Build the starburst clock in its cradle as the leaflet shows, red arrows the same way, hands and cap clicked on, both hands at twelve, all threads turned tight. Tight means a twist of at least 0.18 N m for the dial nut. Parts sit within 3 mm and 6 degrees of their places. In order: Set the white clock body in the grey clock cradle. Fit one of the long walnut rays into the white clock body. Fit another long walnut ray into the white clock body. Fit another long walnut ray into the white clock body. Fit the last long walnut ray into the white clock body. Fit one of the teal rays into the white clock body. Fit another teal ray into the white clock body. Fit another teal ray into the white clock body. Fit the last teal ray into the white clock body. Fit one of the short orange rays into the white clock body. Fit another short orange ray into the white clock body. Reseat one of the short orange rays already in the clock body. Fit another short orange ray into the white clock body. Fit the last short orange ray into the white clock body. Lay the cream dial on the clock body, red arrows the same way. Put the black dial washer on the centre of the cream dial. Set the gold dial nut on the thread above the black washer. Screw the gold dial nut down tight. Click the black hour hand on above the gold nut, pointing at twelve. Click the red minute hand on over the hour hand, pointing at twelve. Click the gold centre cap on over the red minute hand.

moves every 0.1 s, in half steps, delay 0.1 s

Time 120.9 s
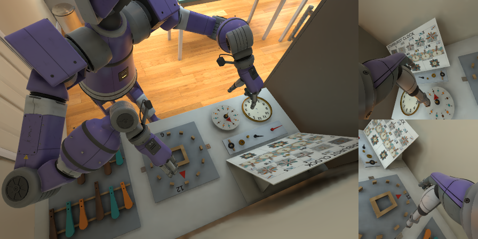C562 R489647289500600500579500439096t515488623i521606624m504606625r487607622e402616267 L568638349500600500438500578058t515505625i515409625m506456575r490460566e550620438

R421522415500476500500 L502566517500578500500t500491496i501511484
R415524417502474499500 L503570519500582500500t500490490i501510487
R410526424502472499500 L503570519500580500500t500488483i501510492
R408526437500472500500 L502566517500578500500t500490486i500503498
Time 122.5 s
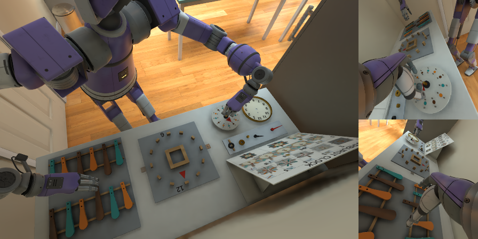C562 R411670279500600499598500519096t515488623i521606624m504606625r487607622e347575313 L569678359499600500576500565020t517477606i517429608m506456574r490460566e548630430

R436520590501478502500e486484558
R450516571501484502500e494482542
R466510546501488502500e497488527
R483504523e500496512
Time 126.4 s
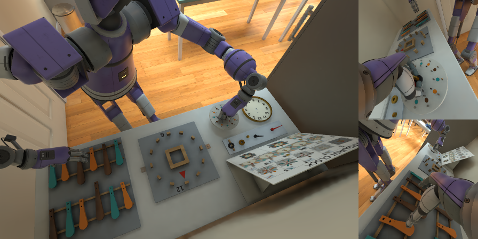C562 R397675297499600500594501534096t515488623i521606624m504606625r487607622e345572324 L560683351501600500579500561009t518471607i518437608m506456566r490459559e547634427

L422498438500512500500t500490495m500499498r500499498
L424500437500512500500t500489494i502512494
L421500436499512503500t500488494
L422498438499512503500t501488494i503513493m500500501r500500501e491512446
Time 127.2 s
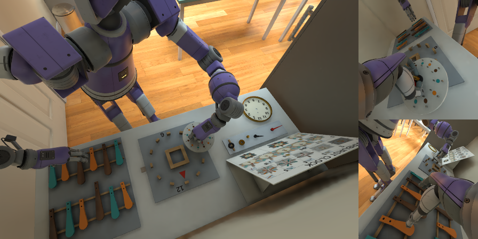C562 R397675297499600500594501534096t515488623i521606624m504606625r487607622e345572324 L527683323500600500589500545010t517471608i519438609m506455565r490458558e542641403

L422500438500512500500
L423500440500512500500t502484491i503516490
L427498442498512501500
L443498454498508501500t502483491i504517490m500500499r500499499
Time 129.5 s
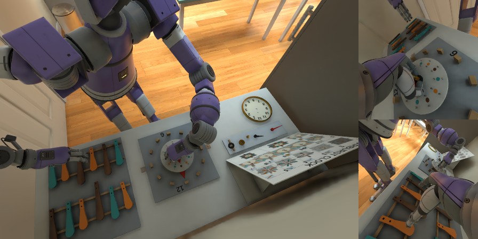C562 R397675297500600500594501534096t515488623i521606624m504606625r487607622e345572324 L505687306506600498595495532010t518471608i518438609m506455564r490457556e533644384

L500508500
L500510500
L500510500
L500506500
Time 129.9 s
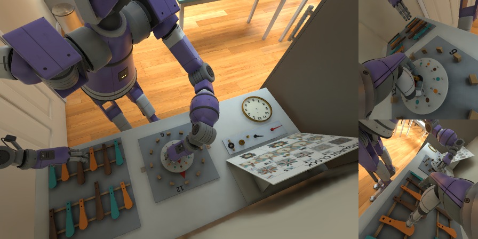C562 R397675297500600500594501534096t515488623i521606624m504606625r487607622e345572324 L505690306506600498595495532010t518471608i518438609m506455564r490457556e532645384

L500502500
hold
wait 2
Ri501500500r500492501
Ri502500500m501500500r500462496
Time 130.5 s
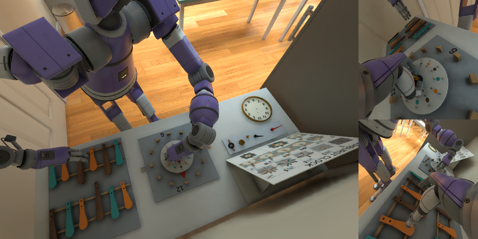C562 R397675297500600500594501534096t515488623i521606624m504606625r488605622e345572324 L505690306506600498595495532010t518471608i518438609m506455564r490457556e532645384

Ri502500500m502500500r502437471
Rr502446450
Rr503472454
Rr501495472
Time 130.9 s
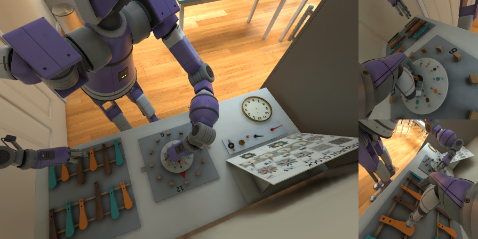C562 R397675297500600500594501534096t515488623i523606624m506606625r490540577e345572324 L505690306506600498595495532010t518471608i518438609m506455564r490457556e532645384

Rr500500490
Rr500501495
R500512500t500505501i501491501m500494500 Lt500490495i502510495
R500532500t500511501i501486501m500489500 Lt499500500i500501500
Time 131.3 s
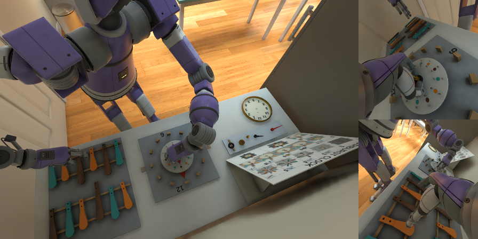C562 R397676297500600500594501534096t515489623i523603625m506605625r490540566e345573323 L505690306506600498595495532010t518471608i518438609m506455564r490457556e532645384

R500544500t500511501i500486501m500488500 Lt500501500i500499500
R500546500t500513500i500489500m500488500 Lt500502500i500498500
R500534500t500512500i500489500m500488500 L500488500t500503500i500497500
Rt500513500i500489500m500488500 L500464500t500504500i500497500
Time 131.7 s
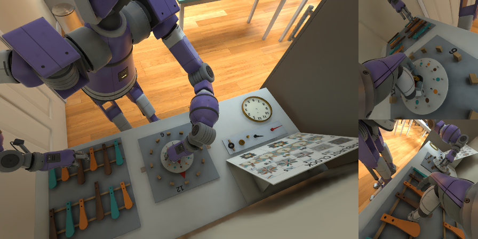C562 R397685297500600500594500534068t515505624i524586626m506589625r490540566e345579318 L505689306506600498595495532013t518473608i518436609m506455564r490457556e532644384

R501502502t500513500i500489500m500488500 L509442509500496500500t499508500i499491499m500501504r500501503
Rt500511500i500488500m500488500 L528430521501488502500t499505499i499493499m500501507r500502506
Rt500510500i500489500m500488500 L552440540501478502500t499502499m500501507r500503507
Rt500509500i500494500m500493500 L573466558501470502500m500500506r500502506
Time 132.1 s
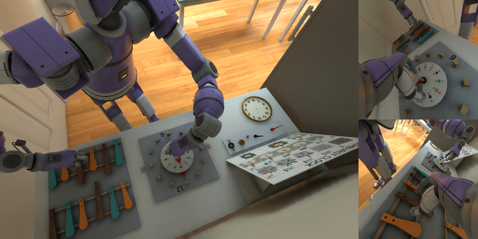C562 R397685298500600500594500534039t515519624i524571626m506574625r490540566e345579318 L511676311506600499591495540022t517479607i517428608m506457570r490459562e538641389

Rt500504500i500496500m500495500 L586484569501464502500m500500504
Rt500503500m501497500 L592490572501460502500r500500502
Ri500498499 L591490571499460503500
Rt501511497i499494498m500494498r500500498 L588492568500462504500r500500501
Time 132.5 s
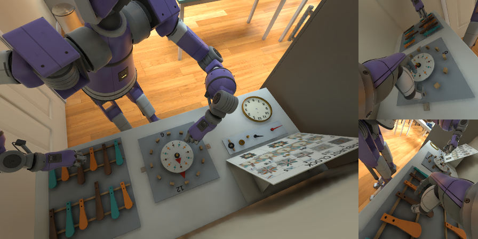C562 R398685298500600500594500534029t515524624i524567625m507569625r490540566e345579318 L531673326505600500576496565021t517479607i517428608m506457574r490460565e544640411

Rt500501500i500499500m500499500r500499500 L589492570501462502500e515474590
Rt500508499i500497500m500496499r500500499 L589490570501462502500
Rt499496501i500504501m500502501r500500501 L591488571499460503500
L589492570499462503500
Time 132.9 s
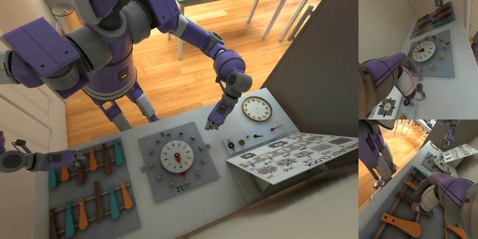C562 R397685298500600500594500534020t515530624i524565625m506565625r490540565e345579318 L550671342502600501553498584022t517479607i517428608m506457574r490460566e546634430

L589492570500462500500
L591490571500460500500
L589490570499462503500
L585492567498464501500
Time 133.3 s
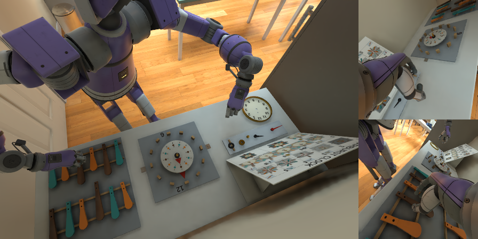C562 R397685298500600500594500534027t515526624i523568625m506567625r490540566e345579318 L569669357500600501527499596022t517479607i517428608m506457574r490460566e544627444

L576492559500468500500
L553494542500476500500
L531496524500486500500
L512498509
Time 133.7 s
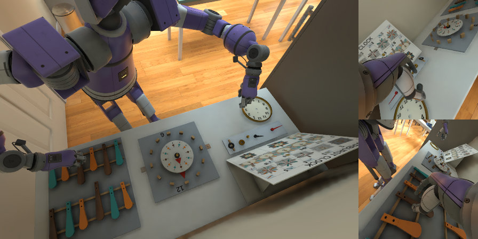C562 R397685298500600500594501534027t515526624i523568625m506567625r490540566e345579318 L581667367500600500509500600022t517479607i517428608m506457574r490460566e543623450

hold
hold
hold
R501516502
R502532504502500499500
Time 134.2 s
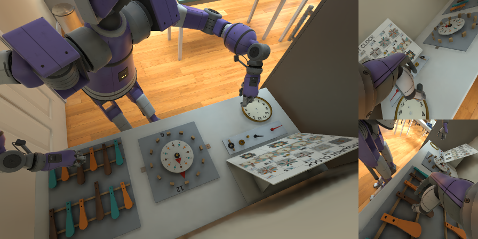C562 R398686298499600500594501534027t515526624i523568625m506567625r490540566e345579318 L582667368500600500509500600022t517479607i517428608m506457574r490460566e543623450

R501536502
R500530500
R500516500
hold
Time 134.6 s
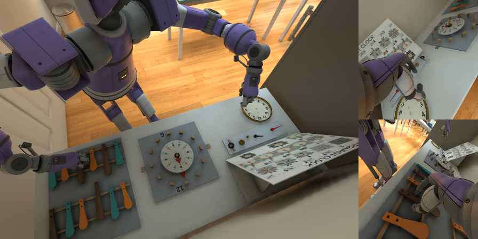C562 R398692298500600501594500534027t515526624i523568625m506567625r490540566e345584315 L582667368500600500509500600022t517479607i517428608m506457574r490460566e543623450

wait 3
Rt500505500i500495500m500495500
hold
Ri500495500m500495500
Rt500503500i500495500m500495500
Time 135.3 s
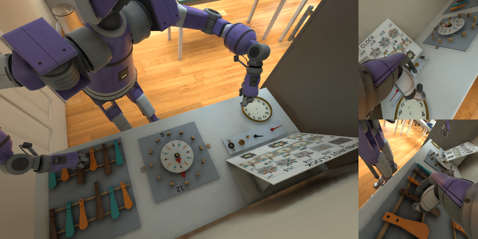C562 R398692298500600500594500534018t515530624i523563625m506563625r490540566e345584315 L582667368500600500509500600022t517479607i517428608m506457574r490460566e543623450

Rt500503500i500495500m500495500
Rt500498500i500495500m500499500
Ri500494500
Rt501504499i500499499m500497499
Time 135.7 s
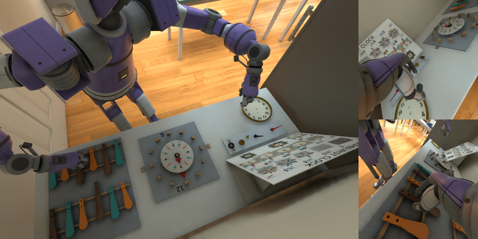C562 R398692298500600500594500534016t515528624i524558626m506561626r490540566e345584315 L582667368500600500509500600022t517479607i517428608m506457574r490460566e543623450

Rt501510498i500499499m500495498r500500498
Rt502515496i499498498m500493497r500500497
R503486501t501513497i499496499
R504460500500498500500t501511497i499495498r500500497
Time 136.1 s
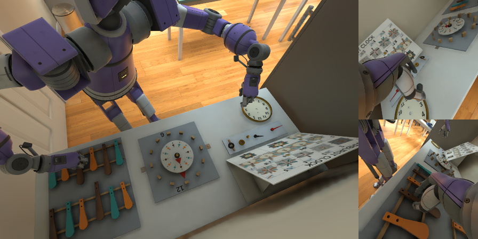C562 R398691298500600500594500534013t516532624i523559625m507560625r490540563e345583315 L582667368500600500509500600022t517479607i517428608m506457574r490460566e543623450

R530448504500488500500r500500497
R573456508500474500500
R604470511500464500500t500511497r500500497
R619486512500460500500
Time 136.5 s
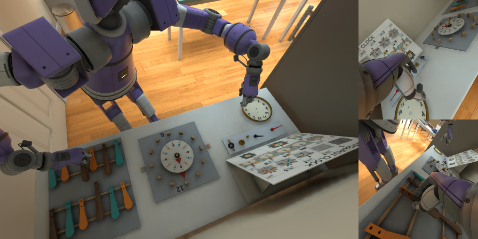C562 R411682300500600500587500550013t515531624i523559625m507560625r490540560e350578306 L582667368500600500509500600022t517479607i517428608m506457574r490460566e543623450

R622492515499458498500r500501497
R621488516499458498500
R621480516500458500500
R622474515502458499500r500501499
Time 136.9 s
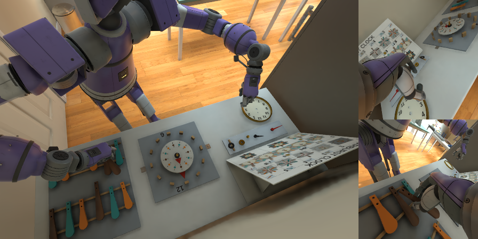C562 R438679304500600500566500575013t515531624i523559625m507560625r490541557e364589284 L582667368500600500509500600022t517479607i517428608m506457574r490460566e543623450

R619472512502460499500
R620472514499460498500
R620478514499460498500r500501499
R620484514500458500500e646546447
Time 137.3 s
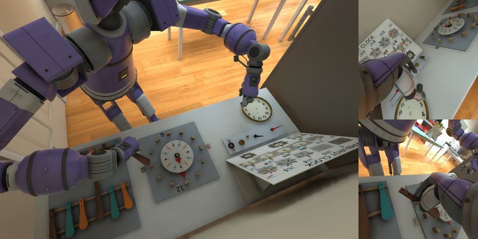C562 R464673307500600500540500592013t515531624i523559625m507560625r490542556e389604269 L582667368500600500509500600022t517479607i517428608m506457574r490460566e543623450

R622488515500458500500e659534460
R621494516499458498500
R622498517499458498500
R621498516499458498500
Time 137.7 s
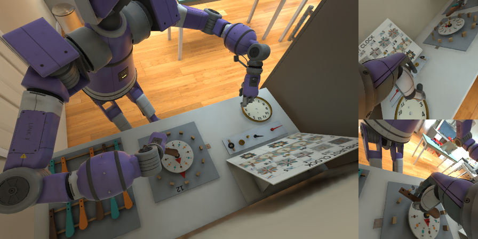C562 R491672310500600500509500600013t515531624i523559625m507560625r490543556e424611264 L582667368500600500509500600022t517479607i517428608m506457574r490460566e543623450

R623500517500456500500
R625500516499456498500e657502548
R615506514499462498500
R595514511499468498500
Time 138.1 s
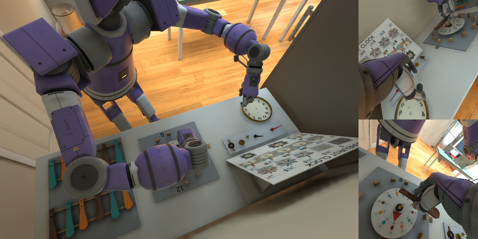C562 R517672314500600500477500597013t515531624i523559625m507560625r490543556e457613274 L582667368500600500509500600022t517479607i517428608m506457574r490460566e543623450

R567528509499476498500 L500500500
R534540504499488498500
R514550501497496499500
R504548500
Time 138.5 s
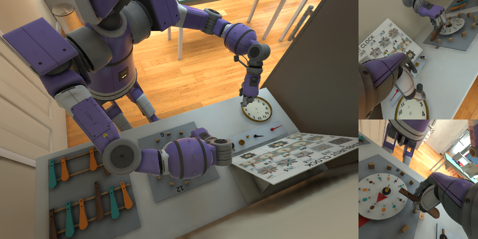C562 R527680315500600500465500594013t515531624i523559625m507560625r490543556e469616284 L582667368500600500509500600022t517479607i517428608m506457574r490460566e543623450

R502534499499500498500
R499516498
hold
hold
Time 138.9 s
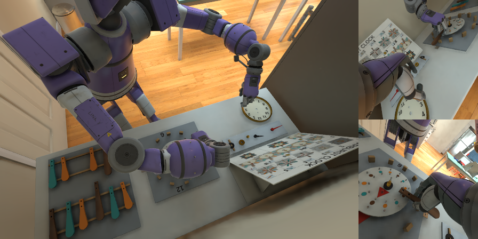C562 R527684315501600500465500594013t515531624i523559625m507560625r490543556e469619286 L582667368500600500509500600022t517479607i517428608m506457574r490460566e543623450

R500500500
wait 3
R503504501501496502500
R505508502
R505508502500498500500
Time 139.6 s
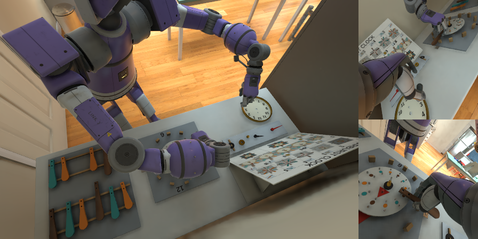C562 R527685315500600500464500593013t515531624i523559625m507560625r490543556e471619287 L582667368500600500509500600022t517479607i517428608m506457574r490460566e543623450

R502508499
R500508500
R500508500
R500508500
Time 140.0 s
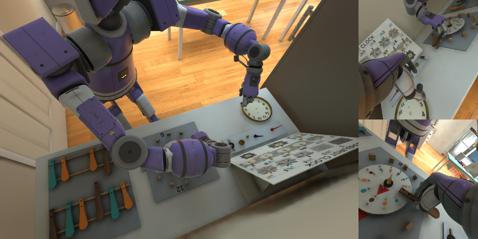C562 R528687315500600500463500593013t515531624i523559625m507560625r490543556e471620288 L582667368500600500509500600022t517479607i517428608m506457574r490460566e543623450

R500508500
Rt500511497i500496499m499493497
hold
hold
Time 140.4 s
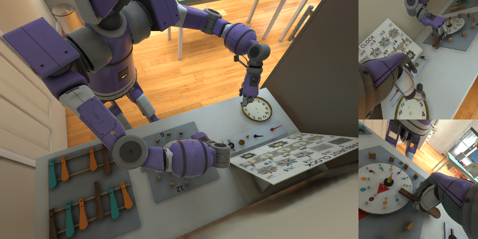C562 R528688315500600500463500593014t515531624i524559626m507560626r490543556e471620288 L582667368500600500509500600022t517479607i517428608m506457574r490460566e543623450

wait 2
Rt500506499i499498500m500497499
Rt500499500i499500500m500499500
Ri500501500m500501500
Rt500499500i501502500m500502500
Rt500499500i501503500m500503500
Rt500497500i500503500m500503500
Rt500495500i500507500m500506500r500499504
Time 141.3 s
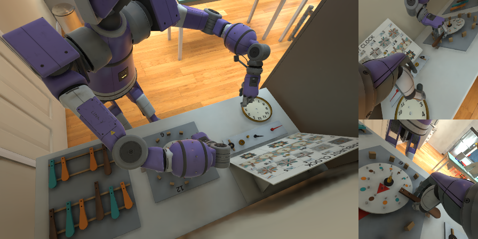C562 R528688315500600500463500593019t515529624i524562625m507563626r490543556e471620288 L582667368500600500509500600022t517479607i517428608m506457574r490460566e543623450

Rt500497500r500498506
Ri500504500r500497507
Rr500499505
R500486500r500500504e502486495
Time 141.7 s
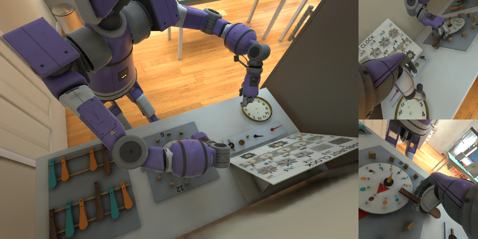C562 R528688315500600500463500593027t515526624i524567625m507568626r490540563e471620288 L582667368500600500509500600022t517479607i517428608m506457574r490460566e543623450

R500460500r500500503
R483438498500504500500
R452430497500510500500
R421442493500520500500
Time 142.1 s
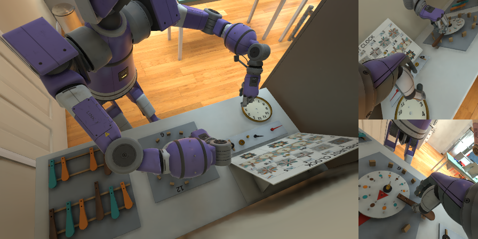C562 R524676315501600500466501594027t515526624i524567625m507568626r490540566e465615281 L582667368500600500509500600022t517479607i517428608m506457574r490460566e543623450

R393466493501530502500e381484424
R382490492503534501500e364490436
R379500491503538501500e354492450
R377506492501542502500
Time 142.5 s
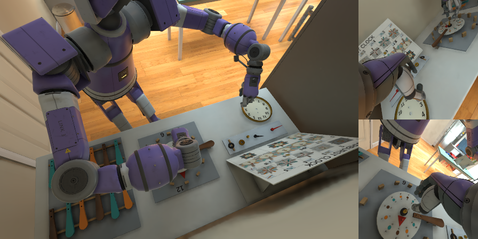C562 R499672313501600499491501600027t515526624i524568625m507568626r490540566e436612266 L582667368500600500509500600022t517479607i517428608m506457574r490460566e543623450

R380512493501544502500
R377520492503548501500
R379526491503552501500
R382528492500554500500
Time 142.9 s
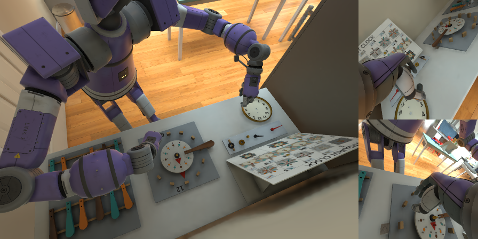C562 R473676311501600500527500596027t515526624i524568625m507568626r490540566e401609265 L582667368500600500509500600022t517479607i517428608m506457574r490460566e543623450

R382530492500558500500
R379528491501562502500
R381522491501564502500
R381516491500566500500
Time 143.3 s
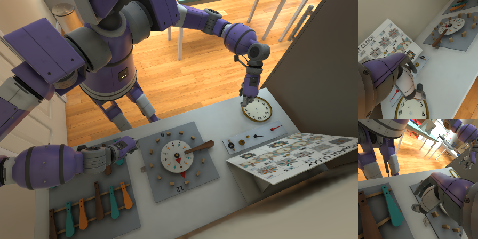C562 R446682309500600500568500573027t515526624i524568625m507568626r490540566e370595279 L582667368500600500509500600022t517479607i517428608m506457574r490460566e543623450

R386510492500568500500e415414590
R400510493500560500500
R433514494500542500500
R465514494498522501500
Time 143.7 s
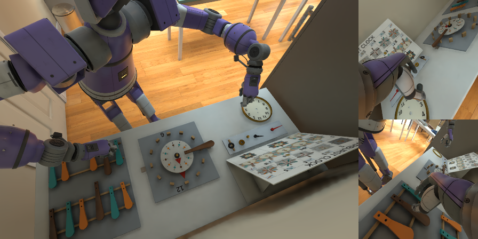C562 R425684307501600500592499538027t515526624i524568625m507568626r490540566e357580294 L582667368500600500509500600022t517479607i517428608m506457574r490460566e543623450

R486508496500508500500
hold
R500500500
hold
